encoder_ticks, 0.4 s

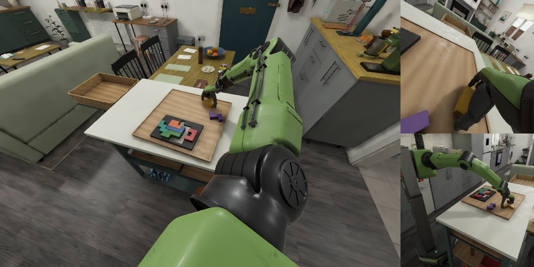R joints -54 107 64 23 113, 453 -629 36, 0 3 -100, 99 -10 0, 60, tips 15 -4 124, 15 98 125, 6 44 74, -10 40 66. Torso joints 682. Base. Head -53 52. Camera 95 -61 571, 37 -50 -78, -80 -60 0
1436,3267,2779,2313,3330,60,15,-4,124,15,98,125,6,44,74,-10,40,66,682,0,0,2048,1442,2636

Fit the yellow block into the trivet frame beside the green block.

1436,3267,2779,2313,3330,29,15,15,124,15,80,125,6,44,72,-10,40,64,683,0,0,2048,1442,2636
